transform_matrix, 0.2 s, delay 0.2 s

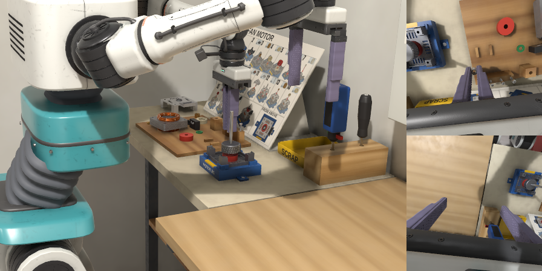R 480 -225 257, 0 0 -100, 0 100 0, 128. L 487 145 64, 1 0 -100, -1 100 0, 13. Base. Camera -267 -1302 575, 40 86 -31, 91 -42 2
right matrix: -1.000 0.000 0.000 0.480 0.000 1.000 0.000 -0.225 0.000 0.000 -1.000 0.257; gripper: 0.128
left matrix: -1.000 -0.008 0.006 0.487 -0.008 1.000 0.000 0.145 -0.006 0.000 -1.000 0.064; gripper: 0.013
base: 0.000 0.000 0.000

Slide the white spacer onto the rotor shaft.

left matrix: -1.000 -0.007 0.002 0.457 -0.007 1.000 0.002 0.085 -0.002 0.002 -1.000 0.124; gripper: 0.000
